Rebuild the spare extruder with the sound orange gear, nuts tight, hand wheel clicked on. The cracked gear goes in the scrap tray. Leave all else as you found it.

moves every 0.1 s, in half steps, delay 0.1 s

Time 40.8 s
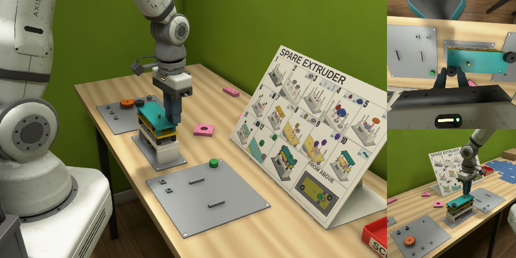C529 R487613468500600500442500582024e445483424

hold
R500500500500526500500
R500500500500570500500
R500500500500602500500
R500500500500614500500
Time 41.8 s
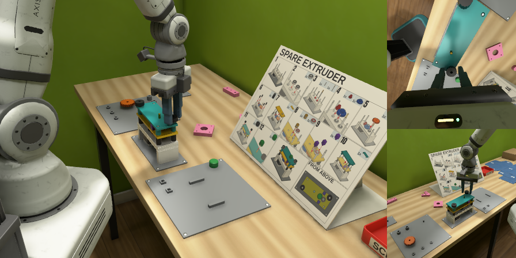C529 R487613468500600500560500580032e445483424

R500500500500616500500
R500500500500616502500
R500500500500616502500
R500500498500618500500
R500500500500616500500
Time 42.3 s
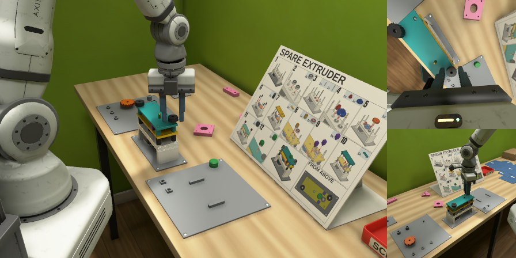C529 R487613468500600500599500489032e445483424

R500500500502616500500
R500500500502616500500
R500498500500616500500
R500498500500616502500
R500500500500616502500
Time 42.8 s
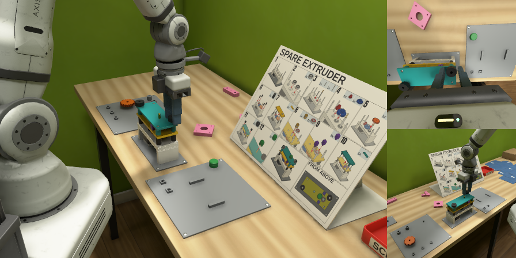C529 R487613468500600500540500408032e445483424

R500500500502616500500
R500500500500616500500
R500500500500616500500
R500500500500616500500
R500500500502616500500
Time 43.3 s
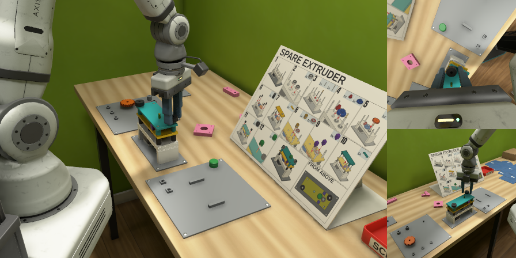C529 R487613468500600499441499419032e446483424

R500500500502616500500
R500500500500616500500
R500500500500616500500
R500498500500616500500
R500498500500592500500
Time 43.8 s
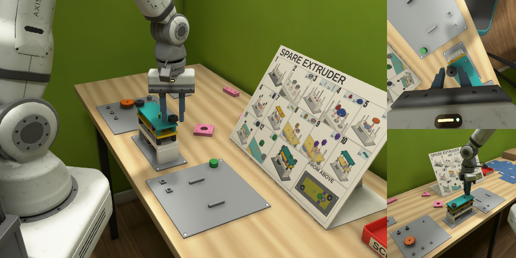C529 R487613468500600500401500511032e445483424

R500500500500548500500
hold
hold
R500498500500500500487
hold
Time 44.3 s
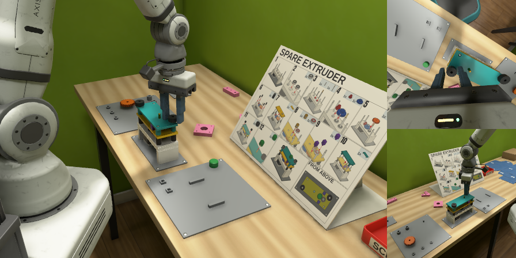C529 R487613468500600500414500550032e445483424

R500500500
hold
hold
hold
R500500500500474500494
R500500500500430500500
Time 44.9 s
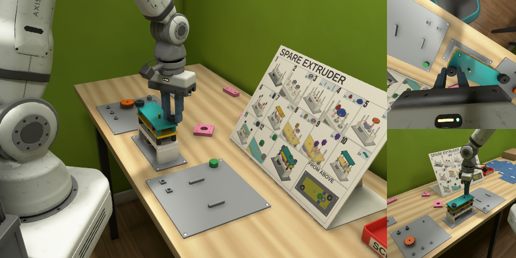C529 R487613468500600500413500549024e445483424

R500500500500396500500
R500500500500386500500
R500500500500384500500
R500500500500384500500
R500500500500384500500
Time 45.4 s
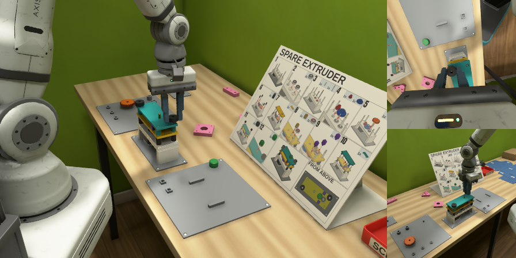C529 R487613468500600500409500459024e445483424

R500500500500384498500
R500500500500384498500
R500500500498384500500
R500500500498384500500
R502500500500384500500
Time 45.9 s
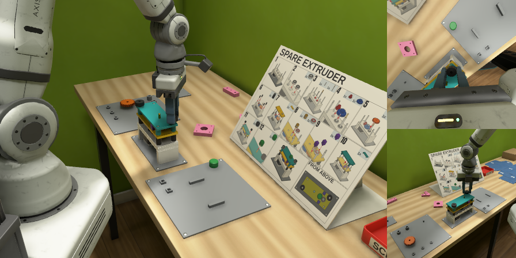C529 R487613468500600500489500401024e445483424

R502500500500384500500
R502500500500382498500
R502500500500382498500
R500500500500384498500
R500500500498384498500
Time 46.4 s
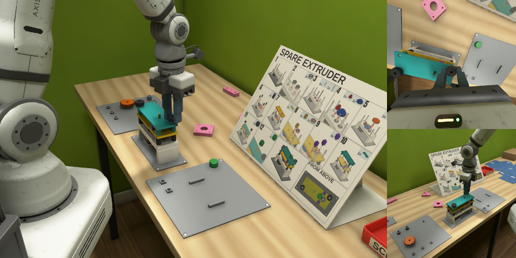C529 R487613468500600500580500441024e445483424

R500500500498384498500
R500500500498384500500
R500500500500384500500
R500500500500384500500
R500500500500384500500
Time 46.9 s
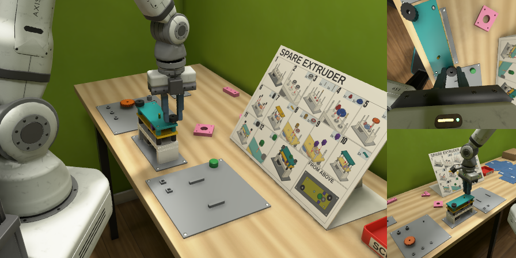C529 R487613468500600500592500540024e445483424

R500500500500384498500
R500500500500384498500
R500500500500382500500
R500500500500382500500
R500500500500384500500
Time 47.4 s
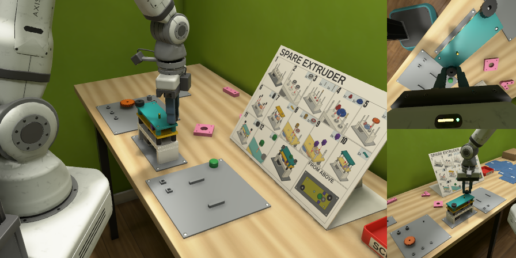C529 R487613468500600500511500599024e445483424

R500500500500384500500
R500500500500408500500
R500500500500454498500
hold
R500500500500498500500
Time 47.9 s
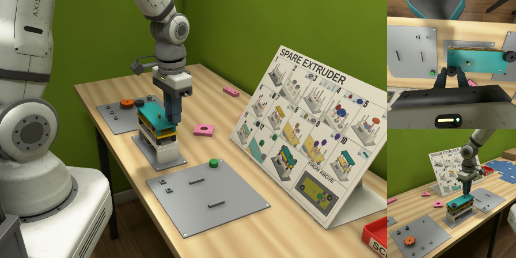C529 R487613468500600500443500582024e445483424

hold
hold
hold
R500500500500500500510
R500500500500500500508
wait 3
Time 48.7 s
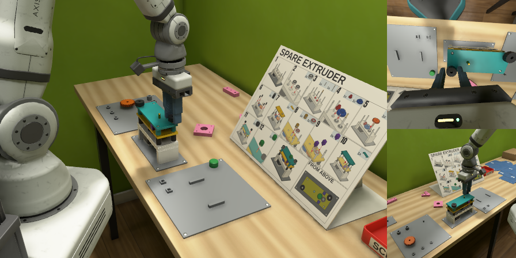C529 R487613468500600500442500582032e445483424

hold
R500500500500526500500
R500500500500570500500
R500500500500602500500
R500500500500614500500
R500500500500616500500
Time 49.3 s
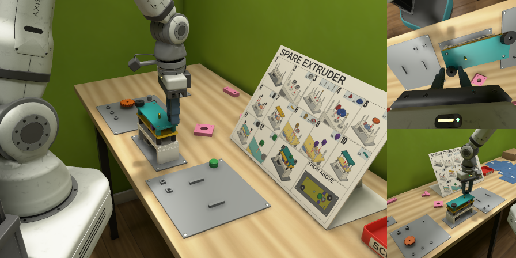C529 R487613468500600500481500598032e445483424

R500500500500616500500
R500500500500616500500
R500500500502616500500
R500498500502616500500
R500498498500616502500
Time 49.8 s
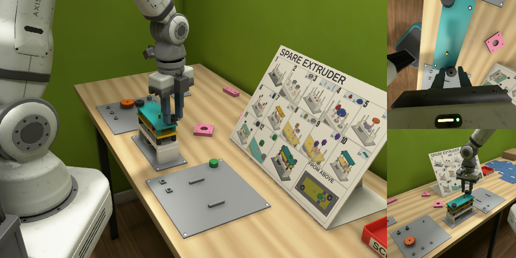C529 R487613468500600500575500566032e445483424

R500500498500616502500
R500500500500616500500
R500500500500616500500
R500500500502616500500
R500500500502618500500
